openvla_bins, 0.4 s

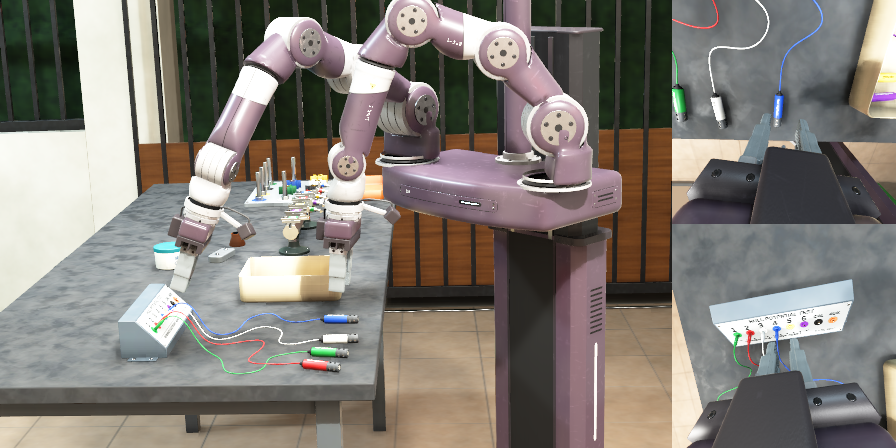R -277 103 1983, -31 92 23, 6 -22 97, 19. L 7 105 2032, -5 96 26, 22 -24 94, 37. Base. Camera 644, -4 -97 -23

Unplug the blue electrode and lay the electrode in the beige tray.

124 134 121 130 129 139 51 131 138 124 124 106 122 100 128 128 128
